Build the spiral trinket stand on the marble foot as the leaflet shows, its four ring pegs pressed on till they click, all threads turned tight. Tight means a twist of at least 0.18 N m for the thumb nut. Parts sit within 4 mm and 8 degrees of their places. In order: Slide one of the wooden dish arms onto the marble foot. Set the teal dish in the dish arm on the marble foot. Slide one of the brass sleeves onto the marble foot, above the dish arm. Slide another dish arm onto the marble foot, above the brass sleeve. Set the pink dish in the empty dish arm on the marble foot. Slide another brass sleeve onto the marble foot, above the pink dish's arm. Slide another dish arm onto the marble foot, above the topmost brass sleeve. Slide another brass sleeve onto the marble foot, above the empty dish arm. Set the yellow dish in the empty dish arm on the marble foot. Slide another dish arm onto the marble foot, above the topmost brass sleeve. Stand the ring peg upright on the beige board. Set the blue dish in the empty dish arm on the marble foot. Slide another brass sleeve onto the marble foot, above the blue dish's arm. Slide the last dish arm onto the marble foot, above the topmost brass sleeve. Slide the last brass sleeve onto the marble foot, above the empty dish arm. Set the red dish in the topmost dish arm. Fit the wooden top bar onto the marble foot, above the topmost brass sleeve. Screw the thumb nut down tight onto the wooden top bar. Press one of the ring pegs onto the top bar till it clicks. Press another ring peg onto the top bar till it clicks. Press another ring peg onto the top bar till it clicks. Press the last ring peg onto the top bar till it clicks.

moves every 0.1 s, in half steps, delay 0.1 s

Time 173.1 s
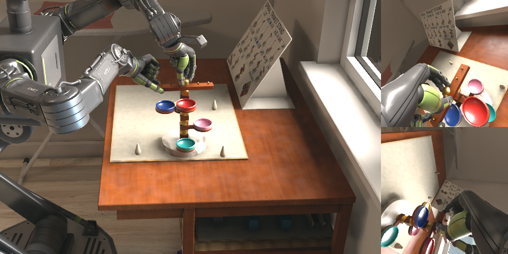C530 R482689640573567511486499599009t516531624i517564625m507545562r489543556l478542551e435654538 L501684643500600500444500417017t516470624i524438625m505439624r490460561l479461555e459631693

L500496502500598498500
L500498502500598500500r500499497l500499498
L500498502500596500500
L500498500500596500500
L498498500500598500500t500473489r500499498l500499498
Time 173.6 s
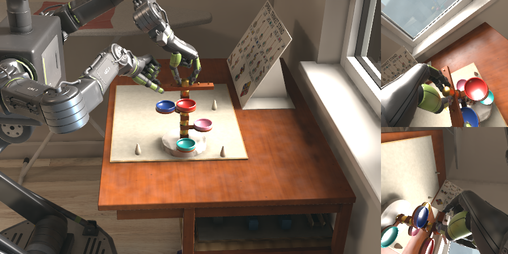C530 R482689640573567511486499599009t517531624i517564625m507545562r489543556l478542551e434654538 L501684643500600501400500501016t517469624i524437625m505439624r490459558l478460552e461633716

L498498500500598500500
L498498500500596500500
L496498500500596500500t499473490r500498499l500499500
R498498500 L498498500500492500500
hold
